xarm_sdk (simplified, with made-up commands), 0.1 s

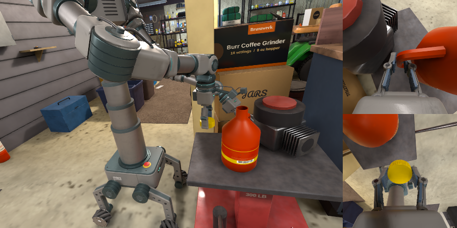R 451 -144 240, 0 1 -100, -18 -98 -1, 54. L 632 14 151, 67 -37 -64, -48 -88 0, 17. Base. Camera 483 -740 577, -25 86 -44, 97 22 -12
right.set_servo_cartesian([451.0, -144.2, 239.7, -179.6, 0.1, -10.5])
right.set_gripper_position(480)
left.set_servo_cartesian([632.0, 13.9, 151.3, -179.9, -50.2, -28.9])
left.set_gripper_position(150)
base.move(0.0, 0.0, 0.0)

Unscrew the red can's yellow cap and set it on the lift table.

right.set_servo_cartesian([440.2, -148.0, 190.0, -179.5, 0.2, -13.5])
right.set_gripper_position(395)
left.set_servo_cartesian([632.2, 13.8, 151.0, -179.8, -50.2, -28.9])
left.set_gripper_position(2)
base.move(0.0, 0.1, 0.0)
